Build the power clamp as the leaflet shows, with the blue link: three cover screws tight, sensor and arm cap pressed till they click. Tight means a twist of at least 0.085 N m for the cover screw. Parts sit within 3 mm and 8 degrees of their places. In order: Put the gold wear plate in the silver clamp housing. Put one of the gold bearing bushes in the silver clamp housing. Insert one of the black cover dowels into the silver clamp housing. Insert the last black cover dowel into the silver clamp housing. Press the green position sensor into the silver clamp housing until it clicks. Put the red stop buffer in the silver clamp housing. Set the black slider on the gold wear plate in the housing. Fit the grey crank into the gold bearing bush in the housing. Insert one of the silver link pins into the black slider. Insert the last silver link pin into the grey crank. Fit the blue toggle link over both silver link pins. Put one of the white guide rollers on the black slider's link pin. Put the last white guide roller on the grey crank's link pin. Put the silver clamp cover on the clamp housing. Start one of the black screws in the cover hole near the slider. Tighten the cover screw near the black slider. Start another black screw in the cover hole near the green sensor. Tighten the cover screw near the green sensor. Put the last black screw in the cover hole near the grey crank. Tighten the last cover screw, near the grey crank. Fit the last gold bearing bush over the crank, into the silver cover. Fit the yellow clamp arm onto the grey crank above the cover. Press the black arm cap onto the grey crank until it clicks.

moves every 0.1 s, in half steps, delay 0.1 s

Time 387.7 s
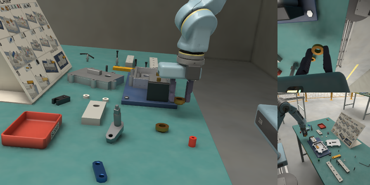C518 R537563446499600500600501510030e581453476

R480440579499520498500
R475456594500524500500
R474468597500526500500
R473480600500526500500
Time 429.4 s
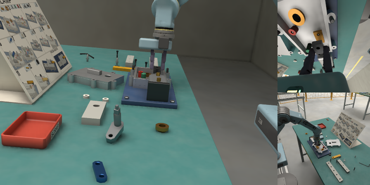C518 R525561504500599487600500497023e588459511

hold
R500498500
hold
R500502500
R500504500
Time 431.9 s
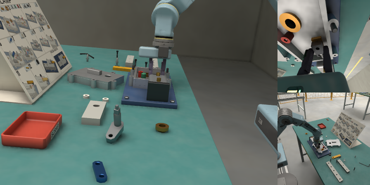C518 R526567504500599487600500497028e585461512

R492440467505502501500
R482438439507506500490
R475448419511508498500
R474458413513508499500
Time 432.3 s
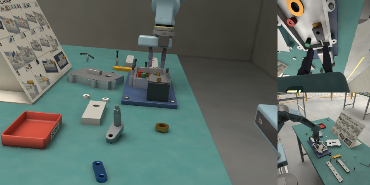C518 R524555497499600490600500495027e588456505

R475466410513508499500
R474472409513508499500
R473478407513508499500
R472480405513508499500
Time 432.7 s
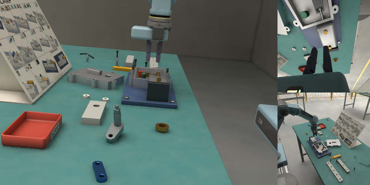C518 R518547477500600500599500489018e585453490

R472482402513508499500
R473486404513508499500
R473490404513508499500
R473492404513508499500
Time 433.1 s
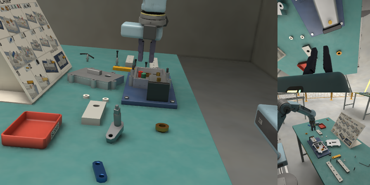C518 R512543457501599510598501483018e579455476

R473496404512506497500
R473496404512508497500
R471500401513508499500e457548428
R472504402515508498500
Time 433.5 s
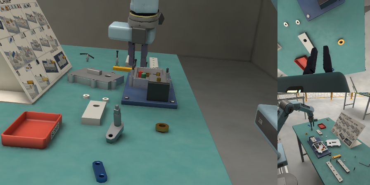C518 R506542436503598519597501477018e570462462

R473512404514508496500
R474516406512508497500
R476526412512506497500
R479534426511506498500
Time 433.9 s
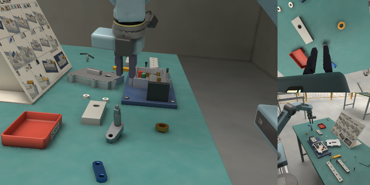C518 R500544415507595529596502471018e562476444

R485540448506504499500
R492536475503502498500
R496522493
hold
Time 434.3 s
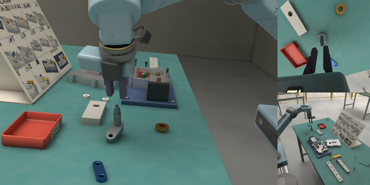C518 R496551403509594534595502468018e557489432

hold
R500500500
R500502500
R502508503500500504500
R503518505502500511500
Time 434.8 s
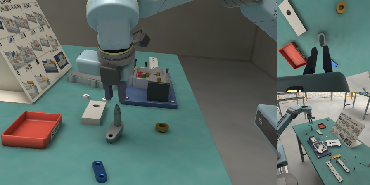C518 R496552403509594534595502468018e557490431

R505526509
R502528511
R500526512
R500518507
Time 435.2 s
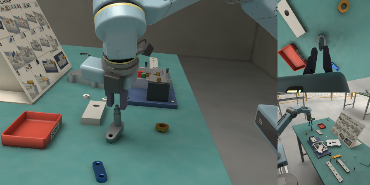C518 R497557405505594535594507468018e557488433

R499510503
hold
hold
R500500500500500500483
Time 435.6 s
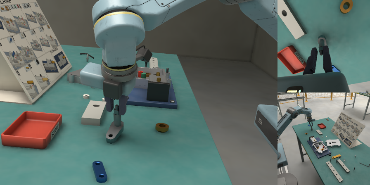C518 R497560406505594535594507468018e557489434

hold
hold
hold
hold
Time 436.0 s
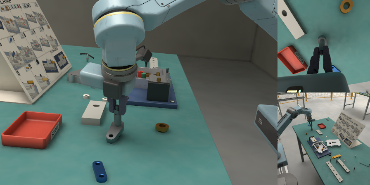C518 R497560406505594535594507468011e557489434

hold
hold
hold
R501474502
R503450510498500501500
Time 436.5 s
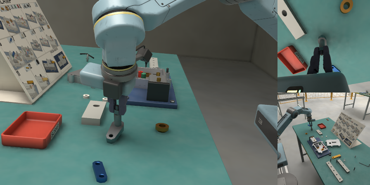C518 R497560406505594535594507468010e557489434

R507432535497498502500
R509434562496496500500
R510442583493494500500e523432575
R515454591491492501500
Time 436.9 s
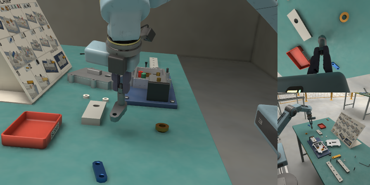C518 R498548413504594533595507469010e561479440

R516464597491492501500
R516472597492494502500
R516478597491494501500
R515482600493492500500
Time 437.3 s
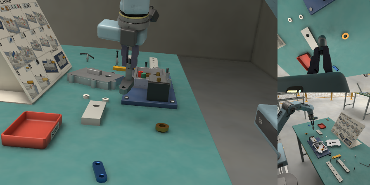C518 R501540434501596527596506474010e568465457

R515484600493492500500
R515488600491492501500
R517490599491494501500
R517494599491494501500
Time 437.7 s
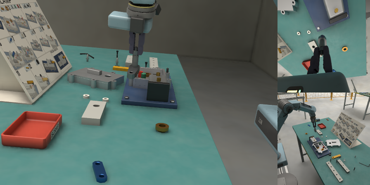C518 R505537455500598520598504480010e575457471

R516496602491492501500
R515498603492492498500
R516500602492492498500
R516506602491492501500
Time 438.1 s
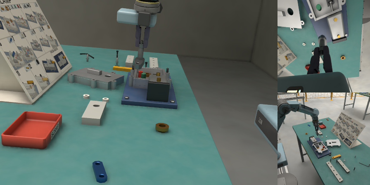C518 R508537474499599515599503484010e582454483

R518508601491492501500
R517512599492492498500
R517518599492492498500e511512561
R516524597490494499500
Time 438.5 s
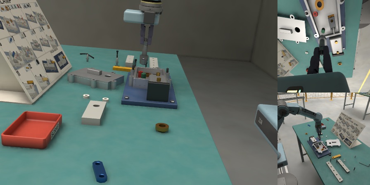C518 R512539499499600507600501491010e586454494

R514532590493494500500
R512540574495494499500
R508540549496496500500
R504536526
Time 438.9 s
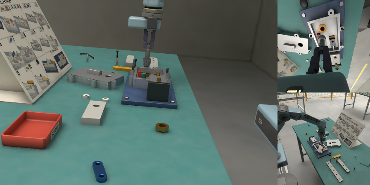C518 R516546518500600502600500496010e587458507

R502520508
R501506502
hold
hold
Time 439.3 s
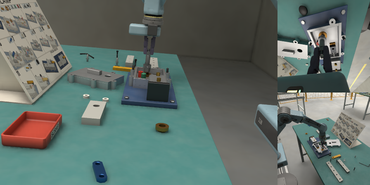C518 R516551521499600501600501496010e586460510

hold
R500502500499500498500
R500504500
R500506500
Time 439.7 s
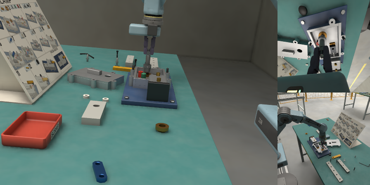C518 R516551521500600501600500496010e585460510

R502504499
R500506500
R500508500
R500498500500500500500
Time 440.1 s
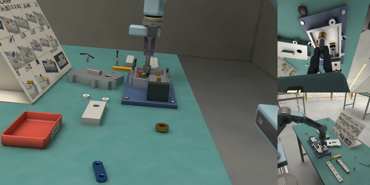C518 R516552521500600501600500496010e585460510

hold
hold
R500500500
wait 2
R500494500499500498500
R500490500
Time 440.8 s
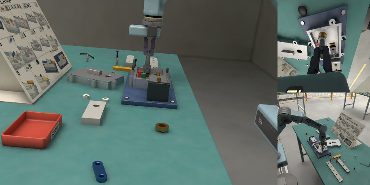C518 R516552521500600501600500496010e585460510

hold
hold
R500498500
hold
hold
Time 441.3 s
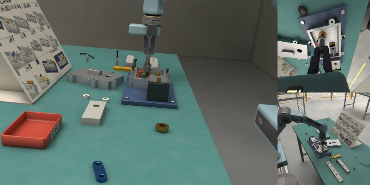C518 R516551521501600500600499496010e585460510

R500500500498500501500
R502504499
R503506501
R500506500
R500506500
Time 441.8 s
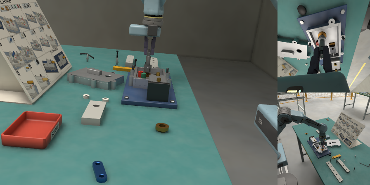C518 R516551521500600500600500496010e585460510

R500506500
R500508500
R500508500
R500510500
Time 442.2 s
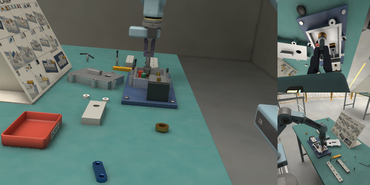C518 R516553521500600499600500496010e585461511

R500510500
R500508500
R500504500
R500502500
